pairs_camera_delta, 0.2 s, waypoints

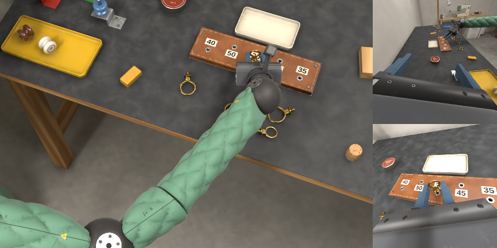R 183 -178 1477, 2 -54 84, 100 2 -1, 29. L -286 -547 1479, 89 45 4, -44 89 -13, 110. Camera 1301, -1 -45 -89

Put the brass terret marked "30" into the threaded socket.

R: position x=-1 y=+2 z=+4 rotation rx=-0.4 ry=+0.1 rz=-0.1 grip=-29 | L: position x=+0 y=+0 z=+0 rotation rx=+0.0 ry=+0.1 rz=+0.0
